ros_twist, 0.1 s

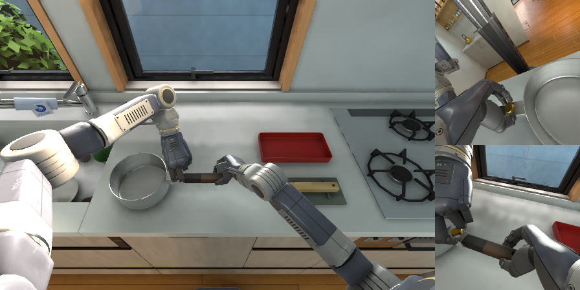R 479 0 63, 1 50 -87, 100 -1 1, 22, tips 15 29 124, 24 66 125, 6 66 125, -10 43 56, -22 42 51. L 481 133 89, 1 0 -100, 94 35 1, 24, tips 16 -27 124, 24 -67 125, 6 -67 125, -10 -43 56, -22 -41 51. Base. Camera 112 1 672, 64 0 -77, 0 -100 0

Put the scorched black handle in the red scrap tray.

right_twist: {linear: {x: 0.000, y: 0.000, z: 0.000}, angular: {x: 0.00, y: 0.00, z: 0.00}}
right_gripper: {position: 0.007}
right_thumb: {thumb_x: 0.000, thumb_y: 0.000, thumb_z: 0.000}
right_index: {index_x: 0.000, index_y: 0.000, index_z: 0.000}
right_middle: {middle_x: 0.000, middle_y: 0.000, middle_z: 0.000}
right_ring: {ring_x: 0.000, ring_y: 0.000, ring_z: 0.000}
right_little: {little_x: 0.000, little_y: 0.000, little_z: 0.000}
left_twist: {linear: {x: -0.006, y: -0.006, z: 0.008}, angular: {x: 0.05, y: 0.03, z: -1.92}}
left_gripper: {position: 0.025}
left_thumb: {thumb_x: 0.000, thumb_y: 0.000, thumb_z: 0.000}
left_index: {index_x: 0.000, index_y: 0.000, index_z: 0.000}
left_middle: {middle_x: 0.000, middle_y: 0.000, middle_z: 0.000}
left_ring: {ring_x: 0.001, ring_y: 0.012, ring_z: 0.021}
left_little: {little_x: -0.004, little_y: 0.010, little_z: 0.011}
cmd_vel: {linear: {x: 0.000, y: 0.000}, angular: {z: 0.00}}
